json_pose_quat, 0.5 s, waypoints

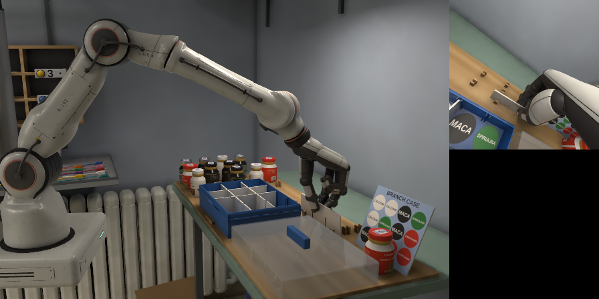R 774 51 70, 0 0 -100, 96 28 0, 1, tips 21 54 177, 34 75 179, 9 76 178, -14 58 93, -30 56 84. Base. Camera 492 -1003 446, 3 98 -21, 100 -3 -1
{"arm": {"position": [0.774, 0.051, 0.070], "rotation": [0.002, 0.600, 0.800, -0.001], "gripper": 0.001, "thumb": [0.021, 0.054, 0.177], "index": [0.034, 0.075, 0.179], "middle": [0.009, 0.076, 0.178], "ring": [-0.014, 0.058, 0.093], "little": [-0.030, 0.056, 0.084]}, "base": [0.000, 0.000, 0.000]}

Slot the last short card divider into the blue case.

{"arm": {"position": [0.763, 0.053, 0.150], "rotation": [0.003, 0.575, 0.818, 0.000], "gripper": 0.000, "thumb": [0.021, 0.056, 0.176], "index": [0.034, 0.074, 0.178], "middle": [0.009, 0.077, 0.177], "ring": [-0.014, 0.058, 0.089], "little": [-0.030, 0.056, 0.081]}}
